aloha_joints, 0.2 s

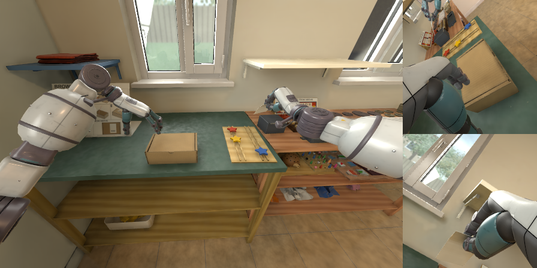R joints 106 69 -72 108 -12 -36 93, 912 -375 200, 84 2 -55, 55 3 84, 0, tips 21 48 153, 30 63 155, 6 67 154. L joints 96 37 -30 89 83 -97 -50, 819 230 120, 15 5 -99, -10 99 3, 116, tips 22 10 153, 30 -126 154, 6 -126 154. Torso joints 275. Base. Head -3 33. Camera 268 -5 445, 84 -5 -54, -5 -100 0
[1.670, 0.648, -0.532, 1.545, 1.453, -1.687, -0.875, 0.97, 0.022, 0.010, 0.153, 0.030, -0.126, 0.154, 0.006, -0.126, 0.154, 1.844, 1.207, -1.250, 1.887, -0.211, -0.623, 1.615, 0.00, 0.021, 0.048, 0.153, 0.030, 0.063, 0.155, 0.006, 0.067, 0.154, 0.275, 0.000, 0.000, 0.000, -0.053, 0.568]

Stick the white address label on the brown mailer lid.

[1.672, 0.648, -0.531, 1.546, 1.454, -1.688, -0.875, 0.97, 0.021, 0.010, 0.152, 0.030, -0.126, 0.154, 0.006, -0.127, 0.154, 1.854, 1.158, -1.280, 1.984, -0.244, -0.774, 1.612, 0.00, 0.023, 0.059, 0.149, 0.030, 0.056, 0.152, 0.006, 0.063, 0.152, 0.274, 0.000, 0.000, 0.000, -0.052, 0.570]
